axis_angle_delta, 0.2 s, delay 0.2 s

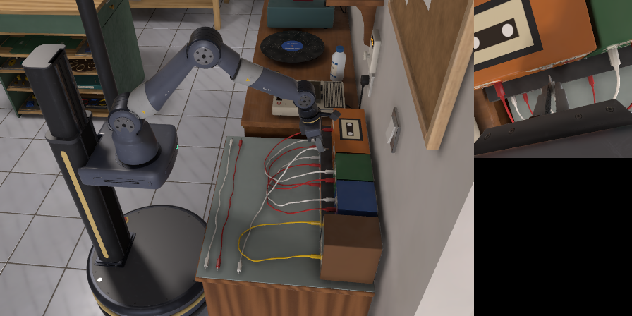R 698 53 127, 31 1 -95, 1 -100 0, 11. Base. Camera 614 -1123 1154, -13 72 -68, 99 13 -5

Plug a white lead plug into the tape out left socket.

position: 1.7 0.1 0.2; rotation: -0.39 0.92 0.00 1.2; gripper: 0.0
base: 0.0 0.0 0.0
